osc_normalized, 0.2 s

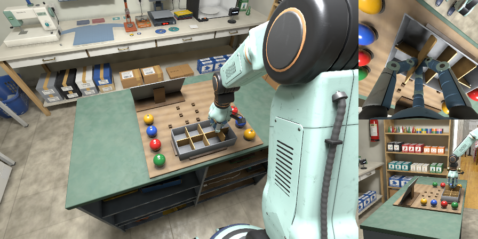R 426 -110 949, 0 -7 -100, -2 100 -7, 1, tips 0 -9 146, 6 5 145, -6 5 146. Base. Camera 45 187 1536, 62 -19 -76, -30 -95 0

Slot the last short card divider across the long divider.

[-0.001, 0.003, -0.019, 0.000, 0.000, 0.000, 0.99, 0.000, 0.000, 0.000, 0.000, 0.000, 0.000, 0.000, 0.000, 0.000, 0.000, 0.000, 0.000]
